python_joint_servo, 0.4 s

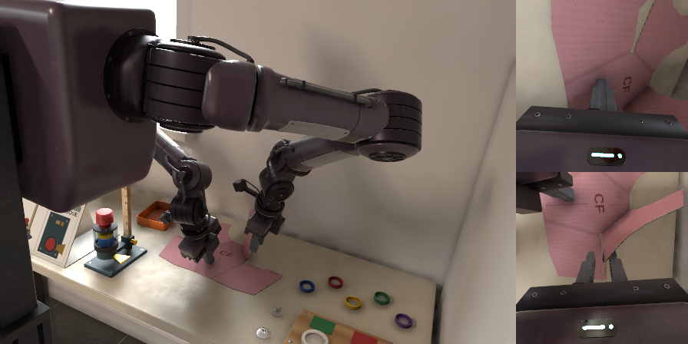R joints 79 52 -114 105 -41 -14 -136, 452 -161 82, 20 26 -95, 98 2 21, 22. L joints 65 2 -115 85 -56 -49 78, 407 -50 15, 45 -1 -89, 89 -1 45, 0. Torso joints 756. Base. Camera -348 -552 641, 83 42 -38, 48 -87 9
right.servo_j([1.382, 0.899, -1.986, 1.840, -0.710, -0.240, -2.381])
right.gripper.move(0.022)
left.servo_j([1.131, 0.037, -2.000, 1.476, -0.984, -0.855, 1.360])
left.gripper.move(0.000)
torso.move(0.756)
base.move(0.000, 0.000, 0.000)

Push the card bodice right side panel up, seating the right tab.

right.servo_j([1.387, 0.913, -1.944, 1.821, -0.789, -0.235, -2.191])
right.gripper.move(0.062)
left.servo_j([1.124, 0.032, -2.014, 1.454, -0.956, -0.839, 1.341])
torso.move(0.755)
